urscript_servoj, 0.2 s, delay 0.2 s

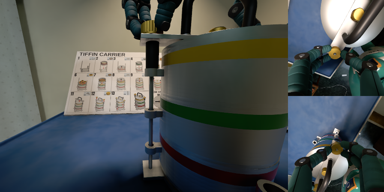R joints 131 65 -74 115 -62 94 34, 393 -102 219, 0 1 -100, -68 -73 -1, 17, tips 0 -17 145, 12 17 146, -12 17 146. L joints 132 56 -69 122 -59 93 -36, 328 55 218, 1 1 -100, -69 -73 -1, 18, tips 0 17 145, 12 -18 146, -12 -18 146. Torso joints 416. Base. Head 16 11. Camera 190 26 153, 94 28 -18, 28 -96 0
servoj([2.2787, 1.1260, -1.2972, 2.0075, -1.0766, 1.6375, 0.5996]) # right
rq_move(220) # right
set_thumb([0.000, -0.017, 0.145]) # right
set_index([0.012, 0.017, 0.146]) # right
set_middle([-0.012, 0.017, 0.146]) # right
servoj([2.3116, 0.9811, -1.2084, 2.1275, -1.0341, 1.6228, -0.6265]) # left
rq_move(219) # left
set_thumb([0.000, 0.017, 0.145]) # left
set_index([0.012, -0.018, 0.146]) # left
set_middle([-0.012, -0.018, 0.146]) # left
set_torso([0.416])
set_base([0.000, 0.000, 0.0000])
set_head([0.2870, 0.1835])

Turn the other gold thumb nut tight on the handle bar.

servoj([2.3723, 1.1415, -1.4191, 2.0109, -1.0437, 1.5786, 1.4018]) # right
rq_move(250) # right
set_thumb([0.000, -0.009, 0.142]) # right
set_index([0.012, 0.011, 0.144]) # right
set_middle([-0.012, 0.011, 0.144]) # right
servoj([2.1925, 0.9381, -1.0609, 2.1286, -1.0788, 1.7241, -1.4056]) # left
rq_move(248) # left
set_thumb([0.000, 0.011, 0.143]) # left
set_index([0.012, -0.014, 0.145]) # left
set_middle([-0.012, -0.012, 0.144]) # left
